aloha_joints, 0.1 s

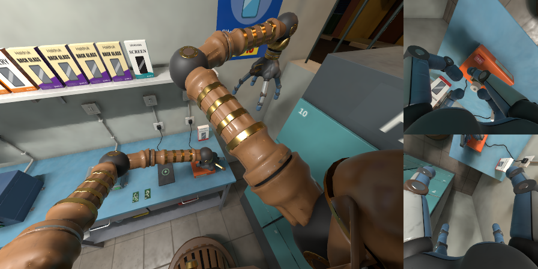R joints -26 105 80 99 79 98 127, 659 -468 615, 9 4 -99, 93 -37 7, 195, tips 0 -110 179, 109 0 179, 0 109 179, -109 0 179. L joints 5 64 -106 88 -137 60 -87, 606 -233 119, 30 -27 -91, -94 5 -33, 15, tips 0 0 179, 34 0 132, 0 -34 132, -35 0 132. Torso joints 594. Camera 117 -23 980, 66 -19 -72, -27 -96 0
[0.092, 1.120, -1.853, 1.543, -2.398, 1.050, -1.521, 0.08, 0.000, 0.000, 0.179, 0.034, 0.000, 0.132, 0.000, -0.034, 0.132, -0.035, 0.000, 0.132, -0.447, 1.841, 1.401, 1.726, 1.380, 1.706, 2.211, 1.00, 0.000, -0.110, 0.179, 0.109, 0.000, 0.179, 0.000, 0.109, 0.179, -0.109, 0.000, 0.179, 0.594]

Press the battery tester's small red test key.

[0.089, 1.092, -1.865, 1.512, -2.424, 1.022, -1.525, 0.08, 0.000, 0.000, 0.178, 0.035, 0.000, 0.132, 0.000, -0.034, 0.132, -0.034, 0.000, 0.132, -0.447, 1.842, 1.401, 1.726, 1.380, 1.706, 2.211, 1.00, 0.000, -0.110, 0.179, 0.109, 0.000, 0.179, 0.000, 0.109, 0.179, -0.109, 0.000, 0.179, 0.594]
